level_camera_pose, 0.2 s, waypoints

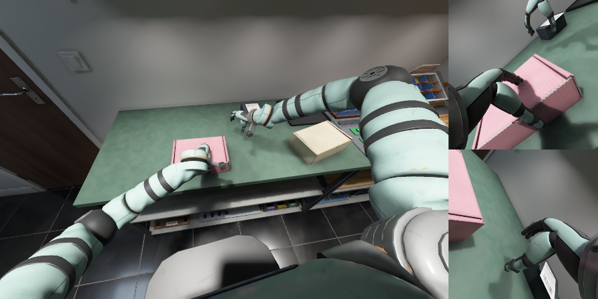R 70 480 555, -13 95 30, -64 -31 70, 66, tips 13 0 105, 17 78 105, 3 79 105. L -61 510 371, 12 98 18, 13 16 -98, 81, tips 13 10 103, 18 -90 104, 3 -94 105. Base. Head -14 47. Camera 592, 1 77 64, 100 -1 0
R517620389487595530436469570066t500500500i500500500m500500500 L485627343512598518513516402081t500500500i500500500m500500500 B500500500 E500500

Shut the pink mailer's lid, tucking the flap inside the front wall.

R523620392484590540446458573057t500503499i500496500m500495500 L485628343512598517513516402081m500504501 B500501500
